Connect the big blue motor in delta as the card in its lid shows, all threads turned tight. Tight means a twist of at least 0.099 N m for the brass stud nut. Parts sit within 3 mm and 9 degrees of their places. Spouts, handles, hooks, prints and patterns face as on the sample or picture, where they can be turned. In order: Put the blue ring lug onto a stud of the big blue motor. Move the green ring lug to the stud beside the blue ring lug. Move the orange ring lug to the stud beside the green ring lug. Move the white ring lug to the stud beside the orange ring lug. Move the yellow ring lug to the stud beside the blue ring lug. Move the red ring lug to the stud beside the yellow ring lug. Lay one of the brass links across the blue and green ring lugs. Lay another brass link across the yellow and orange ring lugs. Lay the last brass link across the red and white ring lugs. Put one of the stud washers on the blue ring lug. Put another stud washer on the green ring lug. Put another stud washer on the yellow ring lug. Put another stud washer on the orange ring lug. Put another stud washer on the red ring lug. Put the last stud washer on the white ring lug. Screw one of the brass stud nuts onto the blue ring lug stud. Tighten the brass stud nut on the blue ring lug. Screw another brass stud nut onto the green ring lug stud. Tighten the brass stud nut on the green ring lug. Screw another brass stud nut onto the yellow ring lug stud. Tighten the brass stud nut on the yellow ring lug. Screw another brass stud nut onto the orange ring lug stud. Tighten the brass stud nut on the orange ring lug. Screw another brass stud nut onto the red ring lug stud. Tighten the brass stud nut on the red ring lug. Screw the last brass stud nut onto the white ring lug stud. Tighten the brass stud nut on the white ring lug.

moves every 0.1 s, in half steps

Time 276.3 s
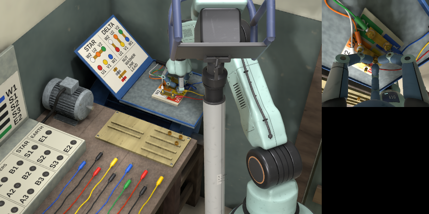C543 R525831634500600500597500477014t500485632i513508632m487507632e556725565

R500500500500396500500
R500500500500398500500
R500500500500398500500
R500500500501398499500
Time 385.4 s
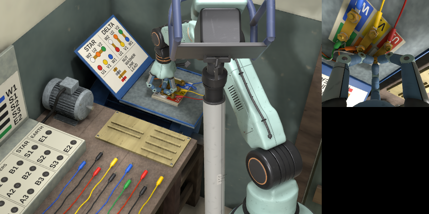C543 R511831630500600500472500404010t500488633i511506633m489507633e550727564

R500500500500506500500t500499500i495497500m500500499
R500502500500512500500t500501498i497499498m503498497
R500502500500532500500t500504497i495498496m506496495
R500502500500554500500
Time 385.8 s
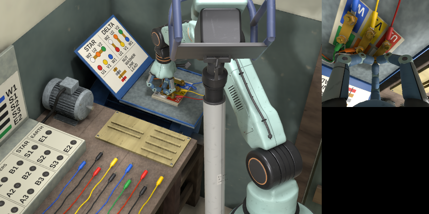C543 R511831630500600500460500409008t500488632i510506633m489506633e550727563

R500502500499578501500
R500502500499594501500i495497496m507496496
R499502501499600501500t500504498
R499502501500602500500i495496496
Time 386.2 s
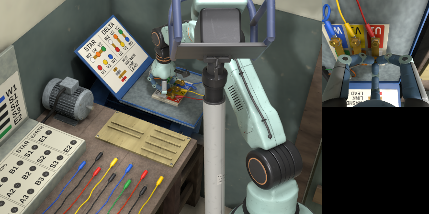C543 R511831630500600500412500453008t500489632i510506633m489506633e550727564

R500502500500604500500i494496495m508496495
R500502500499604501500
R500502500499604501500
R500502500499602501500
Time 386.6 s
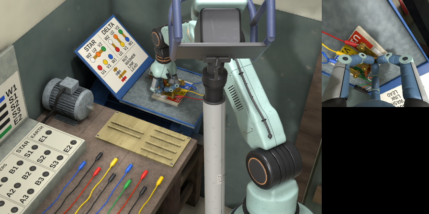C543 R511831629500600500405500531007t500489632i510506633m489506633e550727563

R501502501499602501500
R501502501499602501500
R500502500499602501500t500505497i493495494
R500502500500604500500
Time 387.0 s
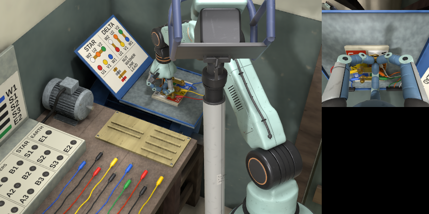C543 R511831630500600500454500589007t500489632i510506633m490506633e550727564

R500500500500604500500
R501500501499604501500
R501500501499602501500
R501500501499606501500
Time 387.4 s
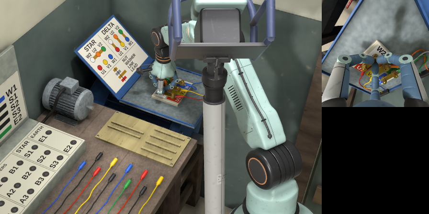C543 R511831630500600500531500595007t500488632i510506633m490506633e550727564

R500500500500604500500
R500500500500602500500
R500500500500604500500
R501500501499602501500
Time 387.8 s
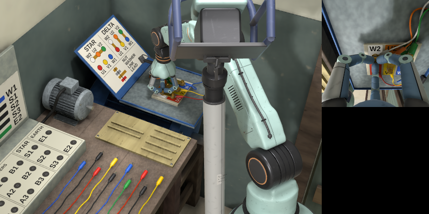C543 R511831630500600500589500545007t500488632i510506633m490506633e550727564

R501500501499602501500
R500500500500604500500
R500500500500604500500
R500500500500600500500
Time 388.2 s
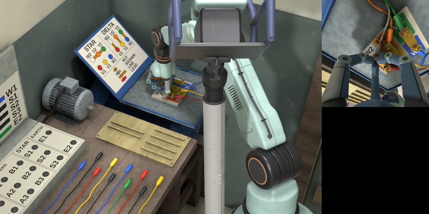C543 R511831630500600500595500469007t500488632i510506633m490506633e550727564

R500500500500586500500
R500500500500564500500
R500500500500536500500
Rt500504497i494496495m506496495
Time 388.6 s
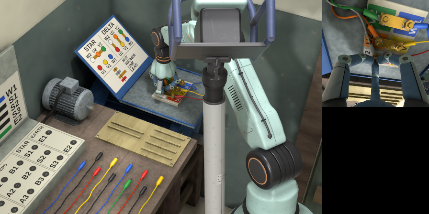C543 R511831630500600500569500427007t500488632i510506633m490506633e550727564

Rt500503498i495496496m505497496
R500500500500500500500
Ri496497497m504498497
R500500500500496500500t500501499i499499499m501499499
R500500500500488500500t500499500i501501500m499501500
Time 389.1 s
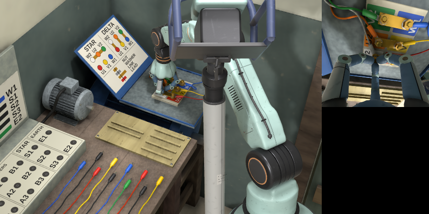C543 R511831630500600500569500428008t500488632i510506633m490506633e550727564

R500500500500468500500t500496500i503502500m497502500
R500500500500446500500i504502500m497502500
R500500500500424500500m497502500
R500500500500406500500
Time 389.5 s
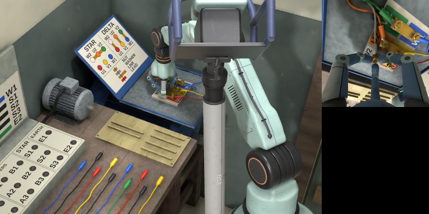C543 R511831630500600500591500459015t500485632i513507633m487507633e550727564

R500500500501398499500
R500500500501396499500
R500500500500396500500
R501500501500396500500
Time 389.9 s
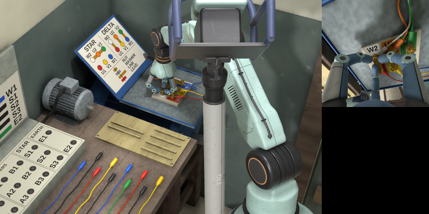C543 R511831630500600500593500536016t500484632i514508633m486508633e550727564

R500502500500396500500
R500500500500396500500
R500500500501398499500
R500500500501398499500
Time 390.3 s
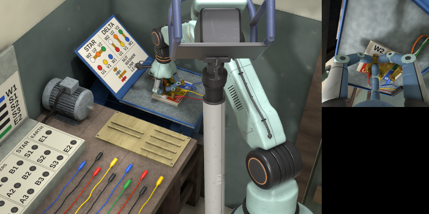C543 R511831630500600500541500591016t500484632i514508633m486508633e550727564

R500500500500396500500
R500500500500396500500
R500500500500396500500
R500500500501396499500
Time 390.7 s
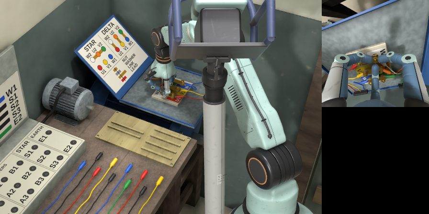C543 R511831630500600500463500593016t500484632i514508633m486508633e550727564

R500500500501398499500
R500500500500396500500
R500500500500396500500
R500500500501398499500
